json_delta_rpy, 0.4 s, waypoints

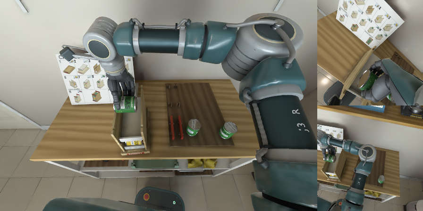R 387 199 1101, -46 -10 -88, 85 23 -47, 57, tips 16 11 125, 21 83 125, 4 83 126, -12 82 122, -27 79 109. Base. Head 9 52. Camera 129 12 1444, 61 10 -79, 16 -99 0

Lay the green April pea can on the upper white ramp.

{"arm": {"position": {"x": -4.1, "y": -0.7, "z": -52.6}, "rotation": {"roll": -2.2, "pitch": -0.7, "yaw": 2.8}, "grip": 0.44, "thumb": {"thumb_x": 0.6, "thumb_y": 39.0, "thumb_z": -10.0}, "index": {"index_x": -0.6, "index_y": -22.4, "index_z": -3.9}, "middle": {"middle_x": 0.4, "middle_y": -13.7, "middle_z": -2.5}, "ring": {"ring_x": 0.5, "ring_y": -6.2, "ring_z": -0.5}, "little": {"little_x": 0.0, "little_y": -0.2, "little_z": 0.0}}, "base": {"forward": -0.1, "left": -0.1, "turn_left": 0.0}}
